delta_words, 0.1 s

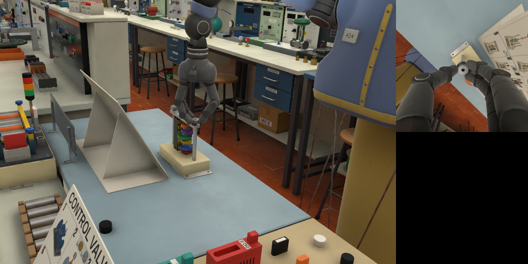R 7 379 1091, 1 100 0, -98 1 22, 15, tips 0 -20 177, 15 18 178, -15 17 178. Base. Camera 567, 1 37 93, 100 -3 0

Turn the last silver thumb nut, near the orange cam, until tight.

R left 1 down 1 cw 22 close 15t500513495i500490496m500491497
